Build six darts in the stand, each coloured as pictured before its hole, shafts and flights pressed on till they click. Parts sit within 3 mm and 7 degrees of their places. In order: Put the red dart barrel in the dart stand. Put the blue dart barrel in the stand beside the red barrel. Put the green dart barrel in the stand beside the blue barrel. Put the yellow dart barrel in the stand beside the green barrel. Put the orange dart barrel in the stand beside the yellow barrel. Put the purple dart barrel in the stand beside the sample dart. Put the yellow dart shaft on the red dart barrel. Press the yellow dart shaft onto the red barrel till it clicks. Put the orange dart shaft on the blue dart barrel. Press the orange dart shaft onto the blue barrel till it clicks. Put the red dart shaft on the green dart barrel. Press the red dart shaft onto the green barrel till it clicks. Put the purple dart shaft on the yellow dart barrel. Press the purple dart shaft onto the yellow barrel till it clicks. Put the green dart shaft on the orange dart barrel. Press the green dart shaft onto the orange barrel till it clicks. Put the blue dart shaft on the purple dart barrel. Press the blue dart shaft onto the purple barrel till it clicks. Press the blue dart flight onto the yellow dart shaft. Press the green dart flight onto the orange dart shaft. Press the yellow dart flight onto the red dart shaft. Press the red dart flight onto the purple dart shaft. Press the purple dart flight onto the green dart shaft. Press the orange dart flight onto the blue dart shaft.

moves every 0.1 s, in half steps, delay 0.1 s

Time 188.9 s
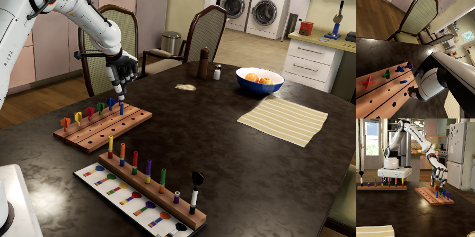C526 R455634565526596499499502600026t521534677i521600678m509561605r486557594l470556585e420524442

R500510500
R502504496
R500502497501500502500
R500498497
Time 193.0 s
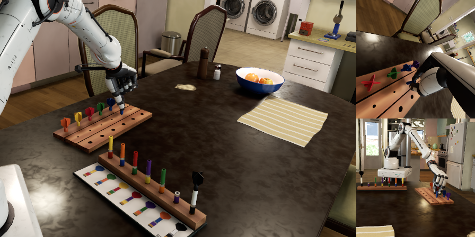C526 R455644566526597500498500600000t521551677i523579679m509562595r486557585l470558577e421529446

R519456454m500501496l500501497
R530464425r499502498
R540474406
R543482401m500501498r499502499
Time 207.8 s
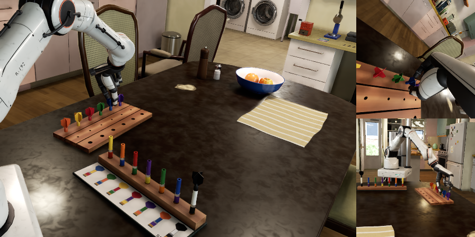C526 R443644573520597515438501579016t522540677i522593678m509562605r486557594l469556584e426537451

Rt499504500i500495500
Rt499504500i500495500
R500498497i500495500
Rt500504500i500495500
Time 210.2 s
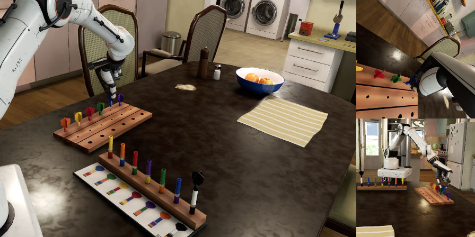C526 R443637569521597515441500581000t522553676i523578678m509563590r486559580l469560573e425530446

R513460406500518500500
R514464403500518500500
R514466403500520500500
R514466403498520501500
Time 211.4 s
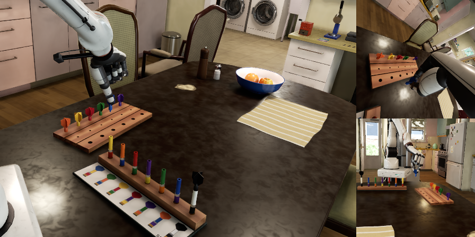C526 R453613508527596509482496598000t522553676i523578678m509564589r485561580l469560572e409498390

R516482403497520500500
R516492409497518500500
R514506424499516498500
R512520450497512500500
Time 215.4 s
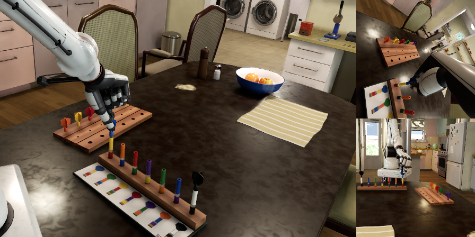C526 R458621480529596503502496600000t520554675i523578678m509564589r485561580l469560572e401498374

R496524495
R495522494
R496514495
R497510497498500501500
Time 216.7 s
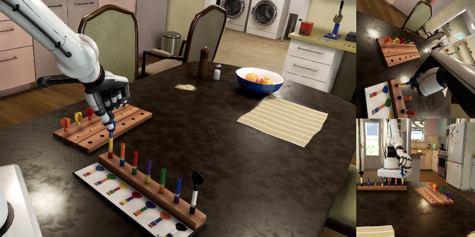C526 R458622480529596503502496600000t521554675i527578678m509564589r485561580l469560572e401498375

Ri497501500
Rt500498499i499502499
Rt500498499i499502499
R499500498t501494500i498506499m500499502r500499502l500499502
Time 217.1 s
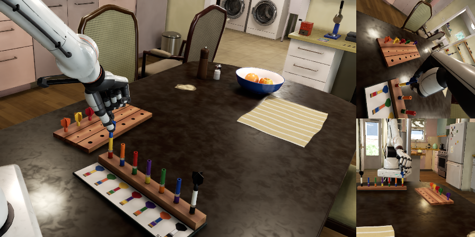C526 R458622480529596503502496600000t519552675i524580678m509564589r485561580l469560572e401498375

Rt502487501i498514500m500500503l500500504
R500492497t502481501i498520500m500498510r500497508l500498505
R502484499t501487501i499514500m500499506r500498506l501497508
R502468499i500506501m499499510r500499504
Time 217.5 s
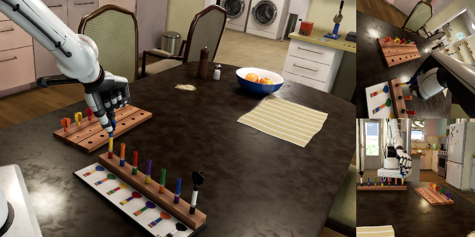C526 R458622480529596503502496600017t521540676i521593677m510563593r486559583l468559576e401498375

R500454503t500500501m499500508r500500503l501500504
R493448522498500501500r500500503l501500502
R488450547l501500502
R482472574498502504500r500500503
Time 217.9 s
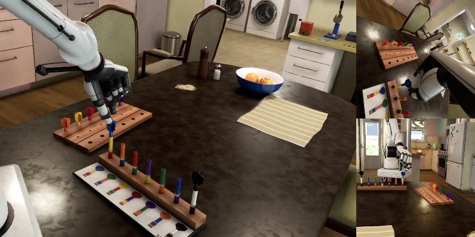C526 R457613482529596503502496600026t521534677i522600679m509562604r486558589l469557582e399498371

R477496592498502507500m500500501r500500503l501499502
R472514599500500506500r500500503
R471520597501500504500r500499502
R471524597502500506500
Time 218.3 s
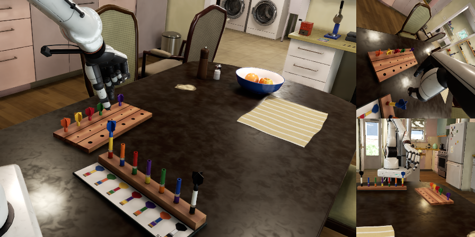C526 R453611501525597501503499600026t521534677i522600679m509562605r486558592l470555585e406497384

R472528596502500506500
R473528593502500506500
R473526593502500506500
R474526595502500506500
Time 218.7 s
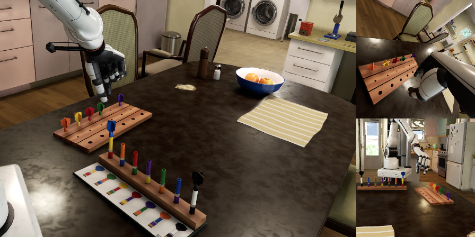C526 R446617522521598499503500600026t521534677i522600679m509562605r486557593l470555585e411501404

R472528596502500506500
R473528593502500506500
R473530590504500505500
R478532581504502505500
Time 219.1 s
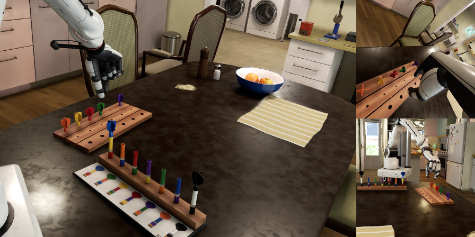C526 R440623544517598498503501600026t521534677i522600679m509562605r486557593l470555585e414509423

R481532567504500505500
R487532546
R493530525504500502500
R496522511
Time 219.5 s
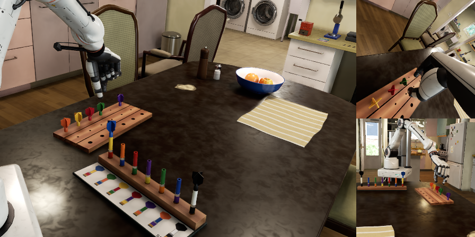C526 R436631559515599498504501600026t521534677i522600679m509562605r486557593l470555585e414518436

R500510503
R500504497
hold
hold
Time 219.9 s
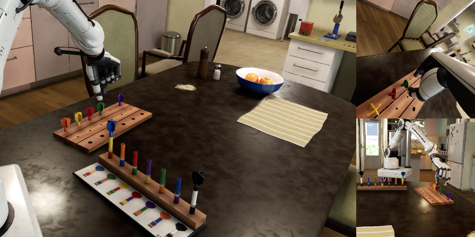C526 R436634561514599499504500600026t521534677i522600679m509562605r486557593l470555585e415520438

hold
hold
hold
R500496497
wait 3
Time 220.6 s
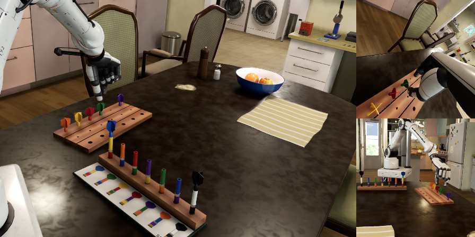C526 R436634560514599499504500600026t521534677i522600679m509562605r486557593l470555585e415519438

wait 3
R497512497t500506500i499493500
R495528497498500501500
R496540495t500506500i500493500
R499538498t500505500i501492500
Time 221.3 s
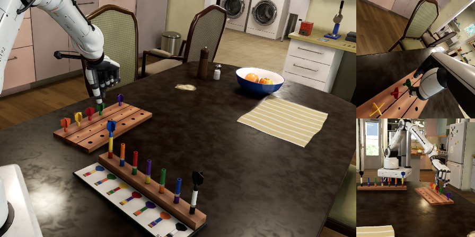C526 R435639560513599499504501600018t521539677i521594679m509562605r486557593l470555585e415521439

R500528497t500505500i501492500
R500518497t500505500i501492500
R500506497t500505499i501492499
Rt500505500i501493500
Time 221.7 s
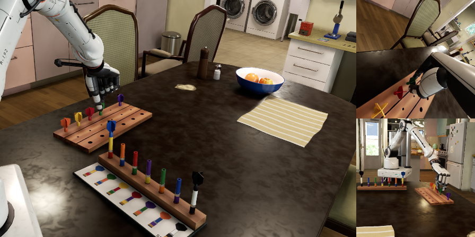C526 R435645560513599499504501600008t521545677i522585679m509562605r486557593l470555585e415523442

Rt500505500i500493500
Rt500504500i500495500
Rt500505500i501493500
Rt500507498i501491497m500500499l500500499
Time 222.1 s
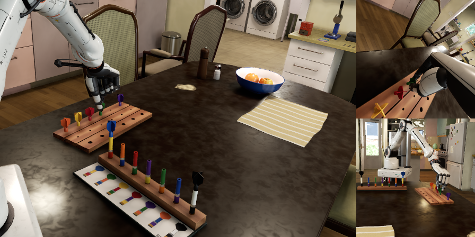C526 R435645560513599499504501600000t521549677i523579679m509562605r486557593l470555585e415523442

Rt502519493i504480492m500500496r500501497l500501497
Rt504531487i506469485m500499495r500500496l501500496
Rt504533486i506469485m500500495r500500496l501501496
Rt504533487i506468485m500500495r500500496l501501496
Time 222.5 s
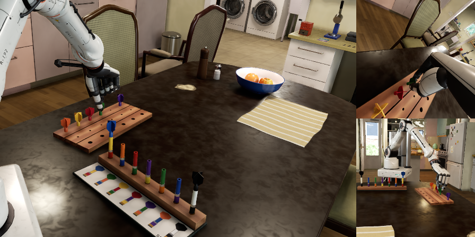C526 R435645560513599499504501600000t521551676i523576678m509561601r486557590l470556581e415523442

Rm500500496r500500496l501501496
Rm500500496r500501496
Rm500500496r500501496l500501497
Rm500500496r500501496l500501497
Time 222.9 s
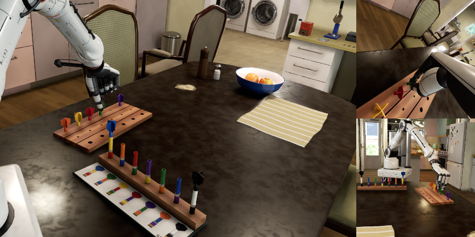C526 R435645560513599499504501600000t521552676i523576678m509562596r486557586l470557577e415523442

Rm500500496r500501496l500501497
Rm500501496l500501497
Rr499502498
R500492497
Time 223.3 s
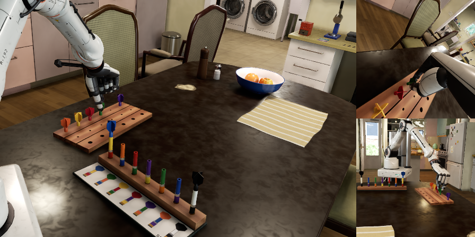C526 R435645560513599499504501600000t521552676i523576678m509563591r486558581l469558574e415523442

R500484497m500501498r499502498l500501499
R505470493
R512456487
R530450468
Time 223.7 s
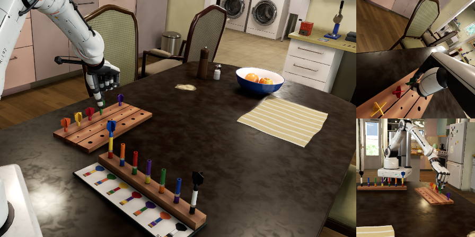C526 R436640559513599499504500600000t521552676i523576678m509564589r485560580l469560572e415522441

R547454448500500500500
R560460434
R563466426502498499500
R562470419
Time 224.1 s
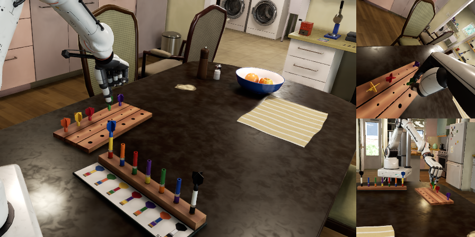C526 R447631548514599500504499600000t521552676i523576678m509564589r485560579l469560572e418514431

R558470417
R552470414
R547470411499500498500
R543470406
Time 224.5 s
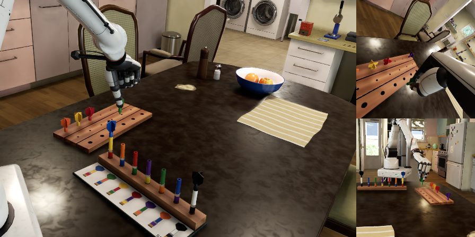C526 R459625530515599501503498600000t521552676i523576678m509564589r485560579l469560572e419507417

R538470403
R532472400
R526472400499498498500
R521472402
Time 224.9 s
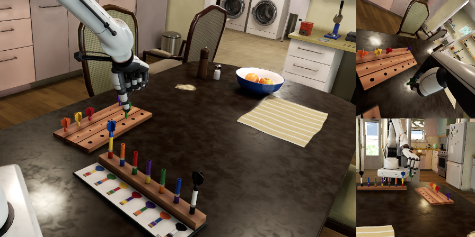C526 R467618510515599502503497600000t521552676i523576678m509564589r485560579l469560572e416501401

R514472397
R510474396
R505476397497500500500
R501484406
